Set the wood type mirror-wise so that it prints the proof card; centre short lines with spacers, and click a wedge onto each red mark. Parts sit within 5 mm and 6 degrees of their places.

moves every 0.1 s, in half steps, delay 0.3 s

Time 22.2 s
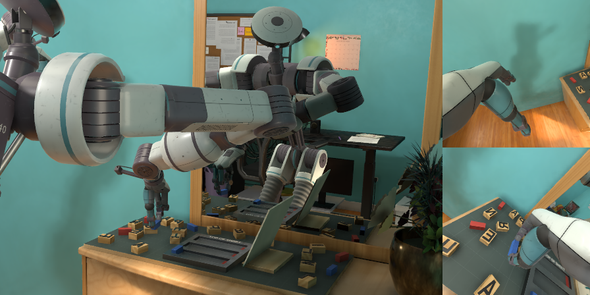C510 R454641688501600501527499596023t521526653i522586654m509554587e538540605 L353544721501600500475500403119t522514652i530370654m506370654e259551652

R600508500500514500500m500500496e528494448
R571518500500510500500e516506467
R539526503
R514522501500502497500m500501499
hold
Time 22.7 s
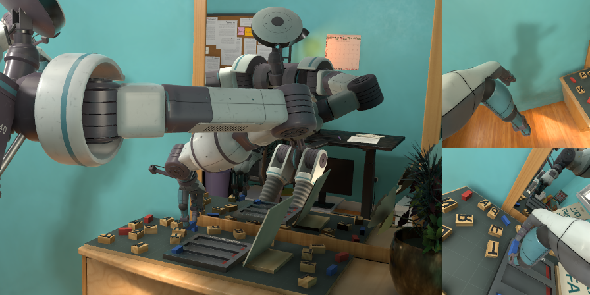C510 R483641688501600500541500591023t521527653i522586654m509554581e547538589 L353544721501600500475500403119t522514652i530370654m506370654e259551652

hold
hold
R499510502499504502500
R498520506500506503500
R496524505
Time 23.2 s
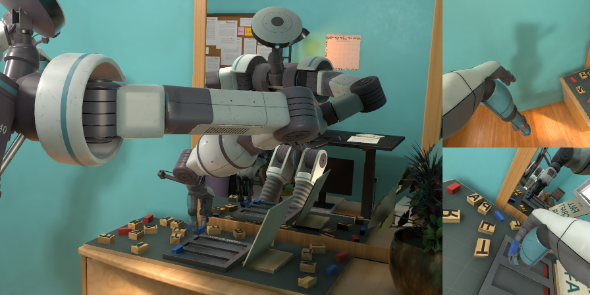C510 R488645688502600500543499590024t521527653i522586654m509555579e548540587 L353544722501600500475500403119t522514652i530370654m506370654e259551652

R497520500
R499514502
R499510502
R496506502
R494502501
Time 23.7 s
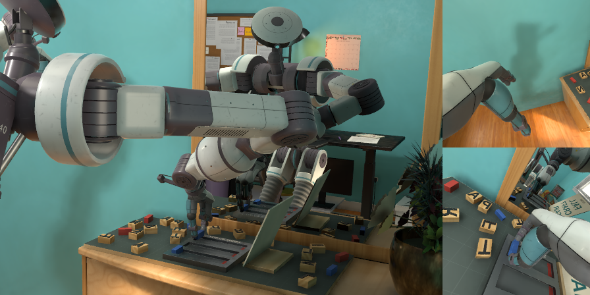C510 R488650689501600500545500589024t521527653i522586654m509555579e547543589 L353544722500600500475500403119t522514652i530370654m506370654e259551652

R496500502
hold
hold
Rt502513498i502487498
R500502500t500504499i500496499
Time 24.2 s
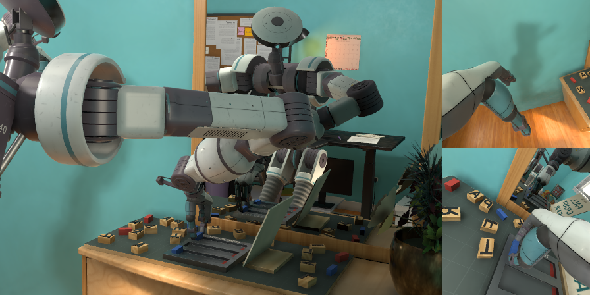C510 R487651689501600500545500589024t521527653i522586654m509555579e546544590 L353544721500600500475500403119t522514652i530370654m506370654e259551652

Rt500499500i500500499
Ri500501500
hold
Rt500499500i500501500
Rt500497500i500502500
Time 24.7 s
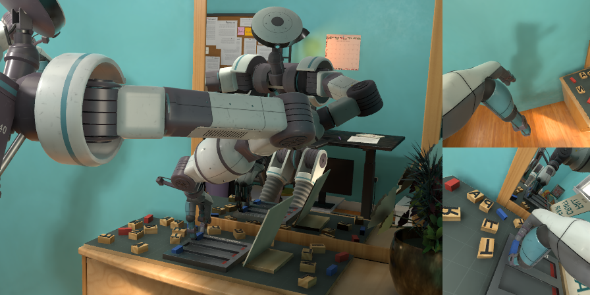C510 R487651689501600500545500589025t521526653i522587654m509555579e546544590 L353544721501600500475500403119t522514652i530370654m506370654e259551652

Rt500493500i499508500m500499504
Rt500492500i499510500m500499508
Rm500498509
Rt501498500m500500508
Rm500501506
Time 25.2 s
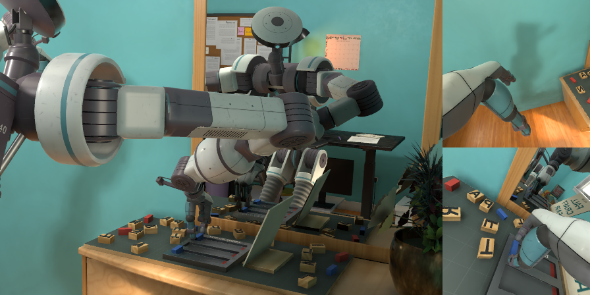C510 R487651689501600500545500589029t521523653i522590654m509555579e546544590 L353544721501600500475500403119t522514652i530370654m506370654e259551652

Rm500501504
hold
Rm500500501
R500498500m500500501
hold
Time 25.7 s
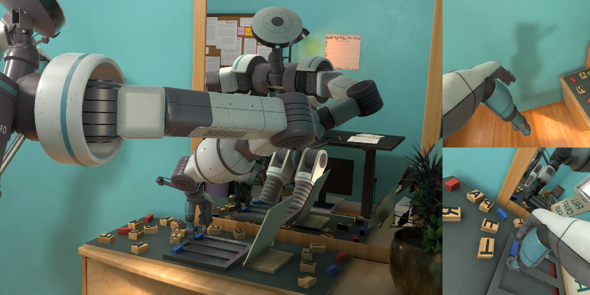C510 R487651689501600500545500589039t522517653i521599654m509554591e546544590 L353544721501600500475500403119t522514652i530370654m506370654e259551652

hold
R500496500
R500478497e502482497
R503456490500494500500
R515442468500472500500
R526438442499450502500
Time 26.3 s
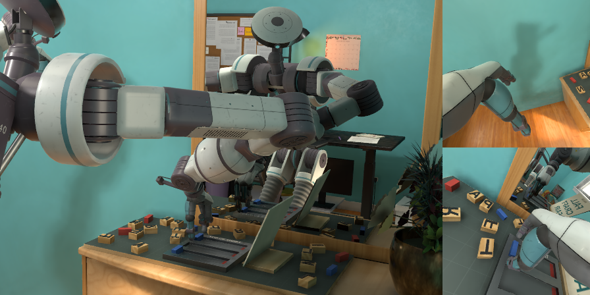C510 R487651689501600500545500589039t522517653i521599654m509554593e546544590 L353544721501600500475500403119t522514652i530370654m506370654e259551652

R534446425499438502500e544456374
R536460419500434500500
R534474422500438500500
R532482428498446499500
R531486432500450497500
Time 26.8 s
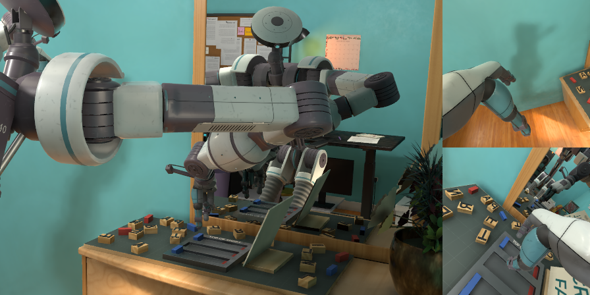C510 R491638681501600500521500598039t522517653i521599654m509554593e554534570 L353544722501600500475500403119t522514652i530370654m506370654e259551652

R529490434501452496500
R529494434501456496500
R529498434501458496500
R531500432502458494500
R532500431503456492500
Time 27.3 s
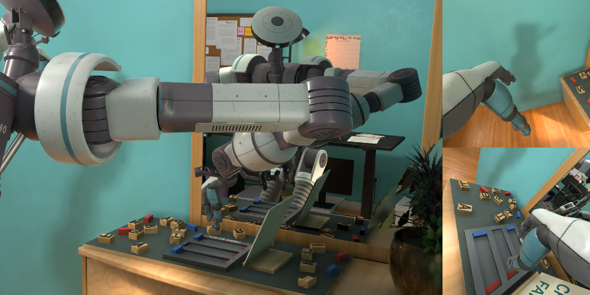C510 R500632659505600502465500594039t522517653i521599654m509554593e559532542 L353544722501600500475500403119t522514652i530370654m506370654e259551652

R533502429505454494500
R539502429504454495500
R543504430504452495500
R551508433502446497500e493508451
R559510435501442498500
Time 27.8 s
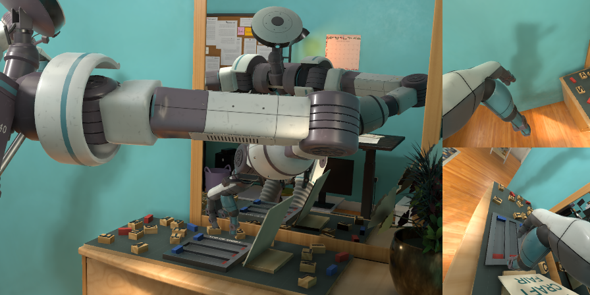C510 R509631641509599509431500572039t522517653i521599654m509554593e558538519 L353544721501600500475500403119t522514652i530370654m506370654e259551652

R569514439498438499500
R582516445496430499500
R593520454493424499500
R600522467488424498500
R601522478485424496500
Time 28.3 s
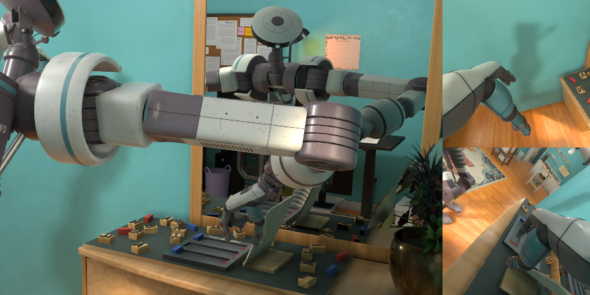C510 R523633623505598517404500529039t522517653i521599654m509554593e555541506 L353544721501600500475500403119t522514652i530370654m506370654e259551652

R601524486485426493500
R602526487485426490500
R600528487485428490500
R581534491487440490500
R549542493492464491500
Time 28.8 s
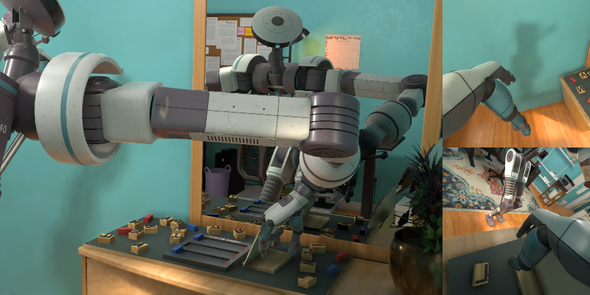C510 R546638614496599512406500466039t522517653i521599654m509554593e559538524 L353544721500600500475500403119t522514652i530370654m506370654e259551652

R524538496495482493500
hold
hold
hold
R500502500
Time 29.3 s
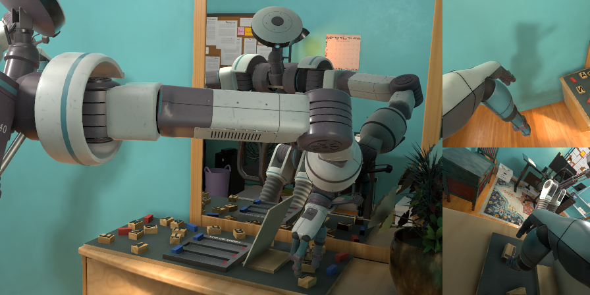C510 R566648611499600501434500425039t522517653i521599654m509554593e559538541 L353544722500600500475500403119t522514652i530370654m506370654e259551652

R500510503t500503500i500497500
R502524507500498500500t499505500i500495500
R504530508500496500500i500495500
R502524504t500504500i501495500
R500512500t500504500i500495500
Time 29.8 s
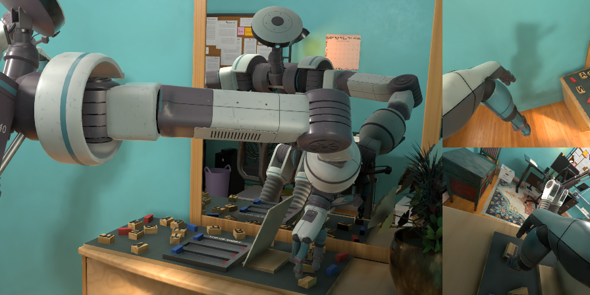C510 R566648611500600501435500424039t522517653i521599654m509554593e559538542 L353544721501600500475500403119t522514652i530370654m506370654e259551652

R500504500i500495500
Rt500503500i500496500
R500502500t500503500i500496500
Rt500504500i500496500
Rt501500500i500499500
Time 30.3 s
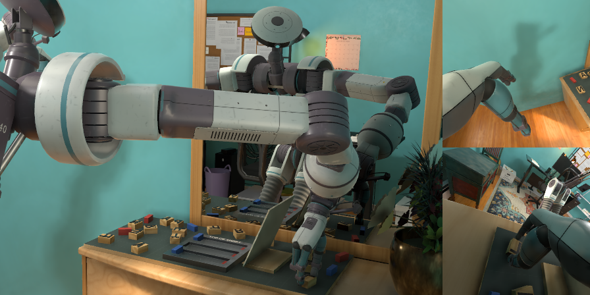C510 R567654613500600501436500423028t521524653i522591655m509554593e559540546 L353544721500600500475500403119t522514652i530370654m506370654e259551652

R500490500t501505499i501494499m500500499
R498468499t501512498i502488498m500499496
R483448502502512501500t501517496i502483496
R451440504503532502500t501517497m500500496
R424446506506552505500t501518497i502483496m500500496
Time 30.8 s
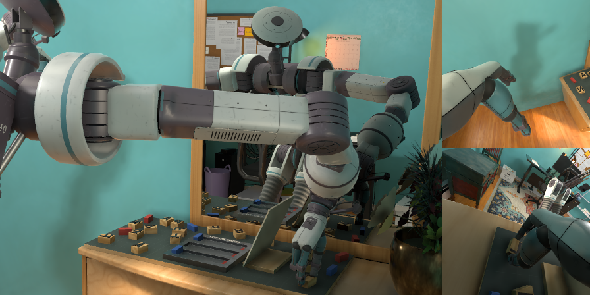C510 R567654613500600501436500423026t521525653i522589655m509554593e559540546 L353544721501600500475500403119t522514652i530370654m506370654e259551652

R405462507508566506500m500500496
R396478509509572507500m500500496
R393484512509574507500m500500496
R395486519508578506500
R398490532509582505500m500500496
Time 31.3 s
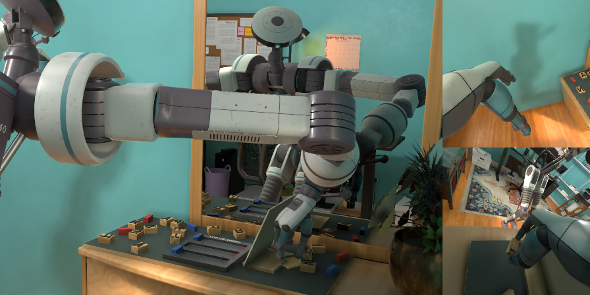C510 R552640614499600505414502450023t521527653i522587654m509554586e559538530 L353544721501600500475500403119t522514652i530370654m506370654e259551652

R407492543508580503500
R422496550506574502500
R434498557506568502500m500502498
R448500556503560502500
R459502554503552502500
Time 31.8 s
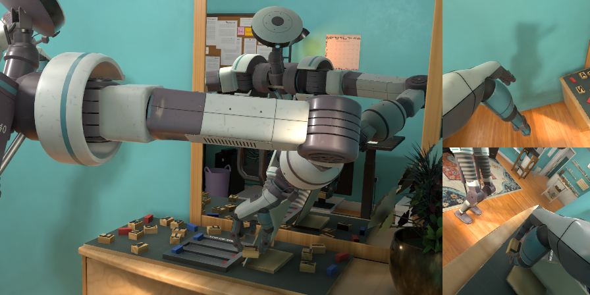C510 R525637621504599510402502520023t521527653i522587654m509554580e557539512 L353544721501600500475500403119t522514652i530370654m506370654e259551652

R465504554503546502500
R468504554502544504500
R474504556500544503500
R475506557500544503500e509498556
R476506560500542503500e506500561
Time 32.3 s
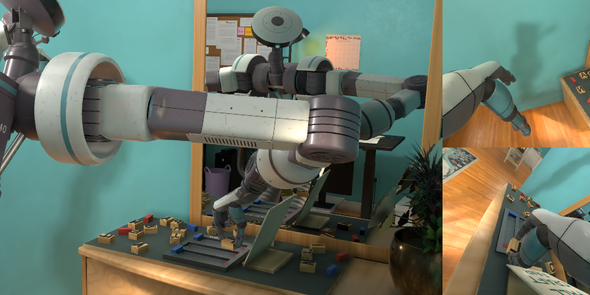C510 R513637634508599508424501565024t521527653i522587654m509556578e557539516 L353544721500600500475500403119t522514652i530370654m506370654e259551652

R476504568500546503500e505510565
R476506568500548503500e501522570
R478508567500548503500e498530570
R473508578500556503500e494544585
R469510590502566504500
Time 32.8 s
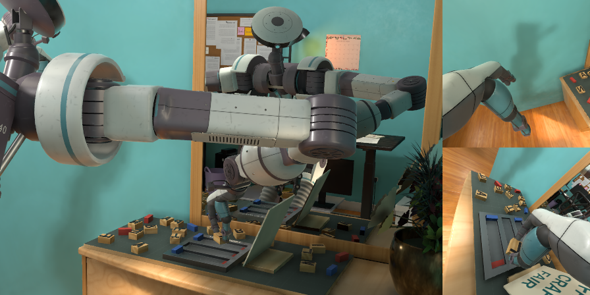C510 R505638651507600503459500591024t521527653i522587654m509556578e559540531 L353544721500600500475500403119t522514652i530370654m506370654e259551652

R466512601502570504500
R466512601502570504500
R472518580503556502500
R482526552503536500500
R491520524501518498500
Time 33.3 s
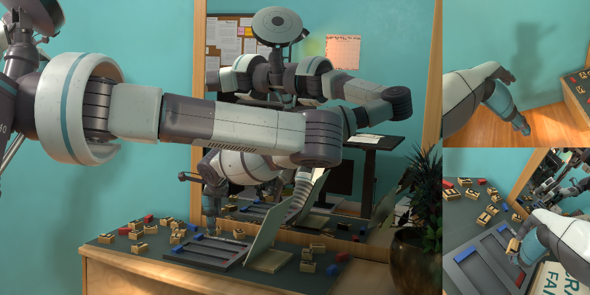C510 R498640673503600499514501599024t521527653i522587654m509556578e556551557 L353544721500600500475500403119t522514652i530370654m506370654e259551652

R497508508
hold
R500502500501500498500
R500502500
hold
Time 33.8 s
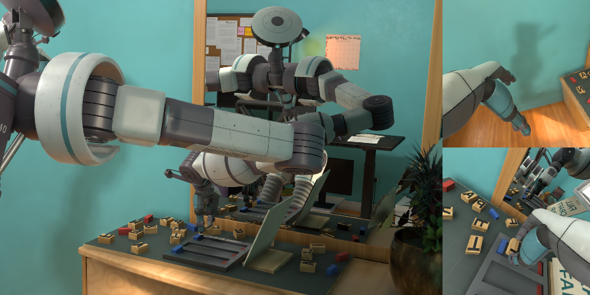C510 R493644686501600499543500590024t521527653i522587654m509556578e551559573 L353544721500600500475500403119t522514652i530370654m506370654e259551652

hold
hold
R501500498
hold
hold
R499512502499502502500e499496507
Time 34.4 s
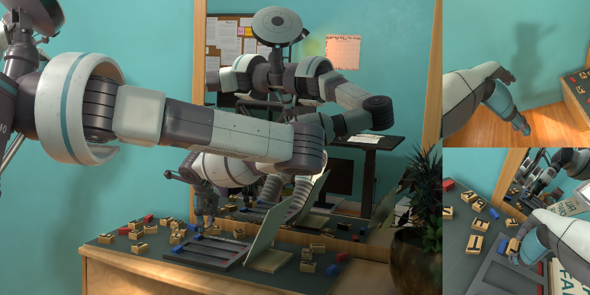C510 R493645686501600500543499590024t521527653i522587654m509556578e551559573 L353544721501600500475500403119t522514652i530370654m506370654e259551652

R499524502e496502512
R498526503e496512505
R499522502e495510506
R497516500e498506503
R497510500
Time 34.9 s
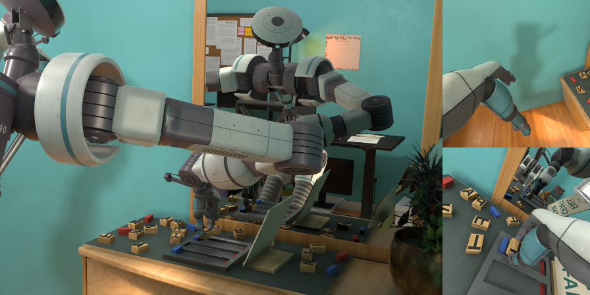C510 R493647686501600499544500590024t521527653i522587654m509556578e551559574 L353544721500600500475500403119t522514652i530370654m506370654e259551652

R496504502
R495504503
R496502502
hold
hold
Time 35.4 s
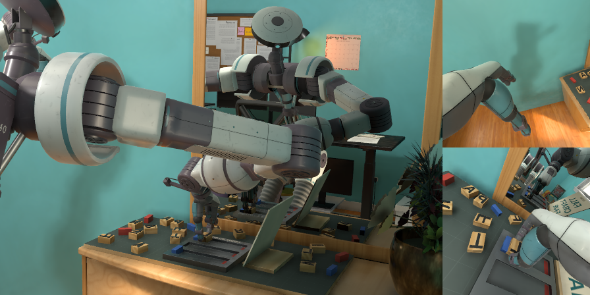C510 R492651686501600499544500590024t521527653i522587654m509556578e550561575 L353544721500600500475500403119t522514652i530370654m506370654e259551652

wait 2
Rt501509499i501491499
R500502500t501500500i500499500
Rt500499500i500501500
R500500500
R500498500t500499500
